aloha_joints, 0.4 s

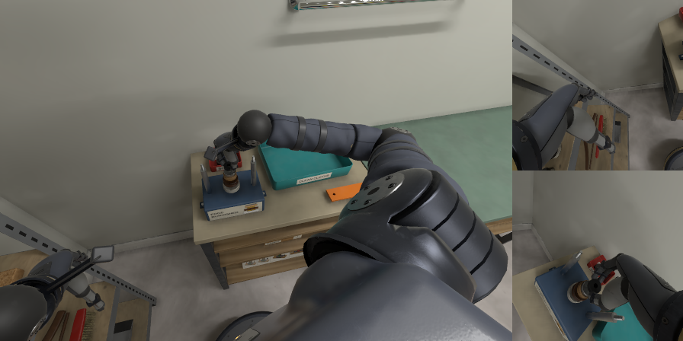R joints 26 63 -34 126 39 -77 51, 479 -286 196, 0 0 -100, 100 -4 0, 24, tips 14 27 124, 24 66 125, 7 66 125, -10 43 56, -22 42 51. L joints 32 33 -49 137 18 -106 60, 420 120 201, 0 0 -100, -100 0 0, 96, tips 15 12 123, 21 -106 124, 4 -106 125, -13 -107 122, -28 -104 102. Torso joints 779. Base. Head -43 50. Camera 106 -52 686, 47 -44 -77, -68 -73 0
[0.564, 0.584, -0.852, 2.384, 0.316, -1.859, 1.049, 1.00, 0.015, 0.012, 0.123, 0.021, -0.106, 0.124, 0.004, -0.106, 0.125, -0.013, -0.107, 0.122, -0.028, -0.104, 0.102, 0.459, 1.093, -0.591, 2.207, 0.681, -1.343, 0.896, 0.25, 0.014, 0.027, 0.124, 0.024, 0.066, 0.125, 0.007, 0.066, 0.125, -0.010, 0.043, 0.056, -0.022, 0.042, 0.051, 0.779, 0.000, 0.000, 0.000, -0.750, 0.876]

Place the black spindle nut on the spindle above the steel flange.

[0.564, 0.584, -0.853, 2.384, 0.315, -1.859, 1.049, 1.00, 0.015, 0.012, 0.123, 0.021, -0.106, 0.124, 0.004, -0.106, 0.125, -0.013, -0.107, 0.122, -0.028, -0.104, 0.102, 0.449, 1.091, -0.596, 2.203, 0.669, -1.333, 0.899, 0.31, 0.014, 0.024, 0.124, 0.024, 0.069, 0.126, 0.007, 0.069, 0.126, -0.010, 0.043, 0.056, -0.022, 0.041, 0.051, 0.779, 0.000, 0.000, 0.000, -0.749, 0.876]
